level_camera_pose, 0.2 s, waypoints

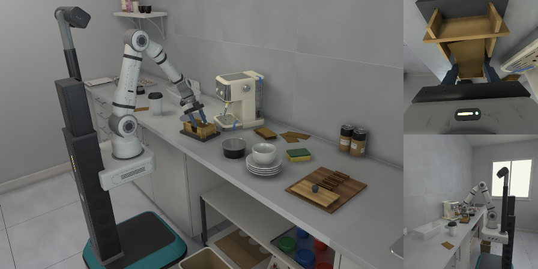R -51 691 1672, 36 86 -36, 72 -1 69, 59. Base. Camera 758, -3 41 91, 100 6 0
R487673668536586464572499569059 B500500500

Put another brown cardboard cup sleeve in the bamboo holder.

R487678668536586464572499569056
